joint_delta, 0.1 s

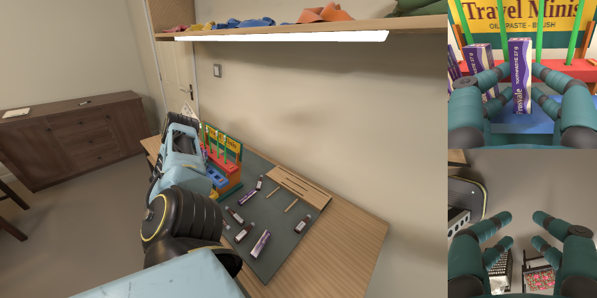R joints 20 115 -20 97 113 -89 72, 364 -526 316, 1 -2 -100, 28 -96 2, 24, tips 19 -20 131, 19 20 131, -19 20 131, -19 -20 131. L joints 135 77 112 88 -58 -105 -70, 200 693 166, 93 37 0, 37 -93 -3, 17, tips 19 15 130, 19 -18 130, -19 -17 131, -19 16 130. Torso joints 708. Base. Head 70 34. Camera 81 84 647, 28 78 -56, 94 -34 0

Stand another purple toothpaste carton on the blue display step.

R500500500500500500500501i500500500m500500500r500499500 L501511507489494509496485t500478489i500535480m500534479r500467481 B500500500
